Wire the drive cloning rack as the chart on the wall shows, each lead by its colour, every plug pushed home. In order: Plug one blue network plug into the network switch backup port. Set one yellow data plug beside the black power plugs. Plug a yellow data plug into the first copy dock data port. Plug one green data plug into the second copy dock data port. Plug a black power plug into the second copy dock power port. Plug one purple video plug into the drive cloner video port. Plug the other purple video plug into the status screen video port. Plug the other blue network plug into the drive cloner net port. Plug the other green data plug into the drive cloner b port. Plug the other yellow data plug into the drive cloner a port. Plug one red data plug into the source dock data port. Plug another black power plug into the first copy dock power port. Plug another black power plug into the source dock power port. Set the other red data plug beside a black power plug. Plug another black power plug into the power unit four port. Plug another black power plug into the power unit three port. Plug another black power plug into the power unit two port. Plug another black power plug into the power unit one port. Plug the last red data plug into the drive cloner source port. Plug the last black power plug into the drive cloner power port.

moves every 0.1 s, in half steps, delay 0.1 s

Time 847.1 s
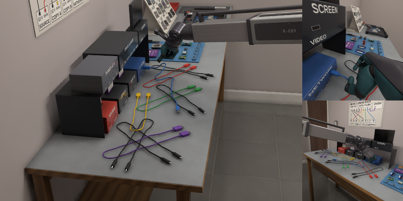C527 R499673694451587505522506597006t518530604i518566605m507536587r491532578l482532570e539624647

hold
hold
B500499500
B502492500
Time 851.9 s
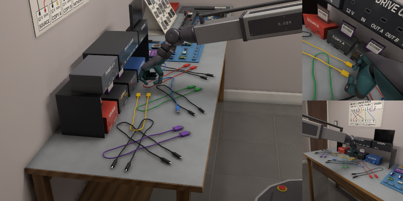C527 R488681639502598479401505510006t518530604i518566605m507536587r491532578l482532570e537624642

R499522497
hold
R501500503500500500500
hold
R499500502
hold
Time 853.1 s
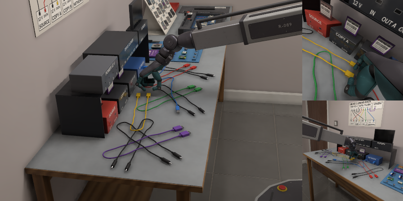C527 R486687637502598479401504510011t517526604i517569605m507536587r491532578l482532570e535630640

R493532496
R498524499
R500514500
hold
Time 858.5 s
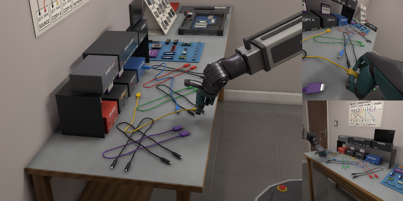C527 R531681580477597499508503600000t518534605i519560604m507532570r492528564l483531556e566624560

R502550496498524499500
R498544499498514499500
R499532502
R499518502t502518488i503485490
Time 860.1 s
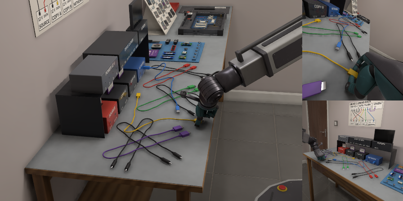C527 R532692578478598502526504596001t518531604i518562603m507532569r492528564l483531556e561634557

Rt499495501i498508503m500501508r499502509l500500510
R500500504i498508503m499503511r500501506l500500505
R500490504i498508503r500501504l500501508
R499474502t500500499m500502507r500501503
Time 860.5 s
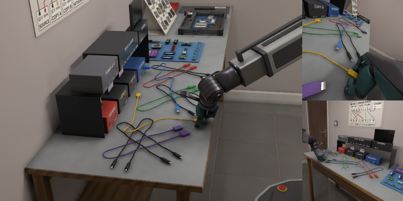C527 R532692578478598502526504596008t517526605i518566604m507533578r492529572l482531564e561633557

R499456502t500502499i500501500m500501503r500501503l500501505
R494444506501498503500i501497499m500501503r499501503
R475452530500496509500t500502500i501495499r499501502l500501502
R451468553500496513500l500501502
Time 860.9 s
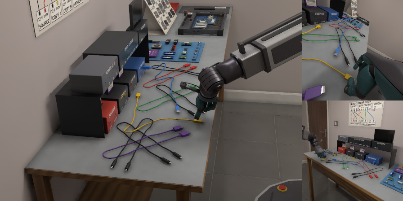C527 R532683579477597502525504597010t517527604i517570606m506535586r492530577l482532569e562627558

R436486572500494513500m500501501r500501501
R429494577501494514500
R425498580501494514500
R424500582501494514500
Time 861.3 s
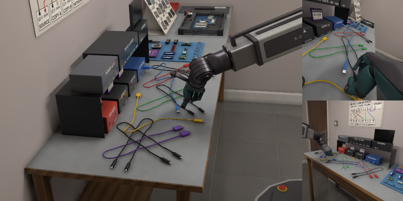C527 R520680591469595500521506597008t517528604i518567605m506536587r491531578l482532570e556624568

R426502583501494514500
R427502581499494515500
R425500580499494515500
R424500582500494516500
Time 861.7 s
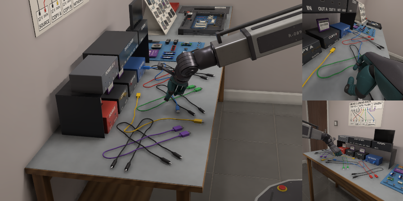C527 R502679610459591498516509598008t517528604i518567605m506536587r491532578l482532570e546625582

R424500582500494516500
R425500580500494513500
R423502572500494513500
R424506561500496513500
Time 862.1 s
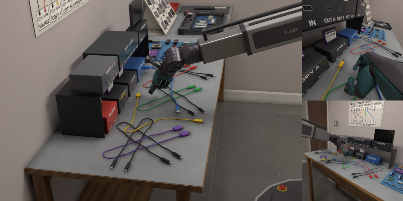C527 R488679624452588496511511599009t517528604i518567605m506536587r491532578l482532570e536627597

R429512543500498509500
R437518525500498504500
R455522512
R474524506
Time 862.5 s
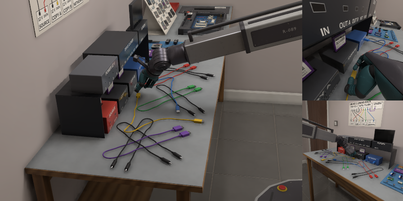C527 R471682633447585494508512599009t517528604i518567605m506536587r491532578l482532570e524630605

R489516503499500502500
R496506503
hold
hold
hold
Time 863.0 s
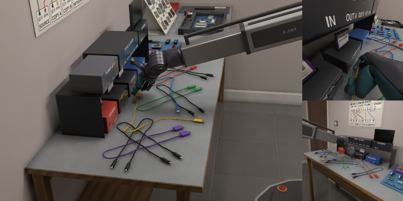C527 R469685633446584494508512599009t517528604i518567605m506536587r491532578l482532570e521633606

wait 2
R495510509500498500500t500502500i500496499
R492520514500496500500t500504500i500495499
R496532512
R506536506499498502500t500503500i501496500
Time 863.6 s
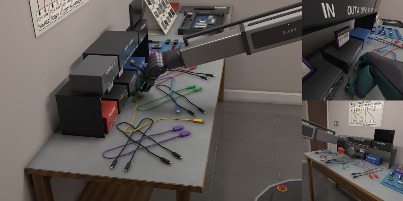C527 R468687635447584493506512599006t517530604i518565605m506536587r491532578l482532570e520635607

R521526502t500502500
R538510500t500502500i500498500
R547510498t500501500
R550508500t500502499i500498499m500500499r500499498l501500500
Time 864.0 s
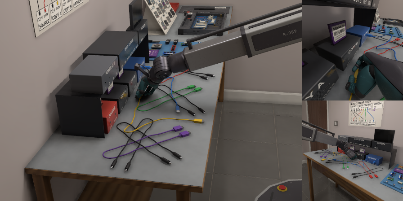C527 R473691635446584493505512599000t517533604i519559604m506536586r491532578l482532570e524639608

R552508501t500501500i499503501m500500501r500500499l500500501
R550508500t500501500i499506503
R550508500i498507504
R547506501i498508504
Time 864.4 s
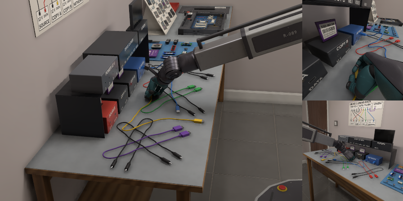C527 R483691634446584493505512599000t517535604i520556601m506536586r491532578l482532570e534639607

R538496500i497509505m500500501
R527486501i497509505
R512476502i498507504
R501472503i500499500
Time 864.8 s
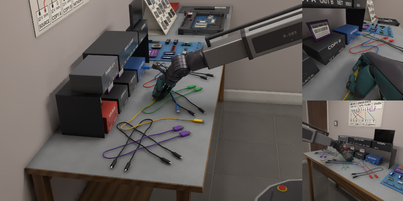C527 R490690634446584493505512599000t517535604i518564606m506536587r491532578l481532571e542637607

R497482501i501496498
R499494502
hold
hold
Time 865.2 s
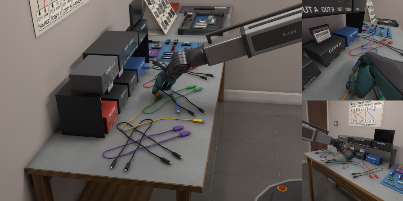C527 R490686634446584492505512599000t517535604i518562605m506536587r491532578l481532571e542634607

R499486502i500499500
R499472502
R499456502
R500448500
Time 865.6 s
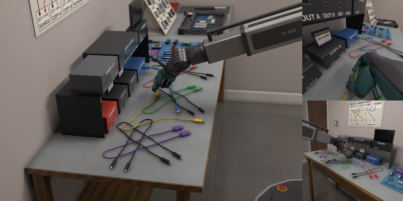C527 R490682634446584492505512599000t517535604i519561605m506536587r491532578l481532571e542631607

R500450500
R499460502
R499478502
hold
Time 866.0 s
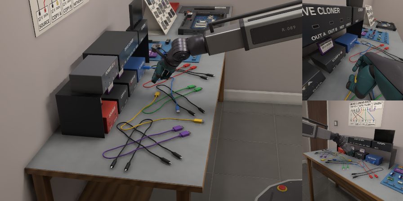C527 R490672634446584492505512599000t517535604i519561605m506536587r491532578l481532571e542623607

R499500502
hold
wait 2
B500503500
B498511500
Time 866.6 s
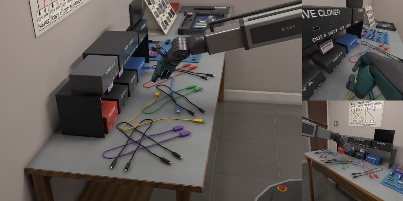C527 R490672634446584492505512599000t517535604i519561605m506536587r491532578l481532571e542622607

B496522500
B494533500
B492541499
B491548499
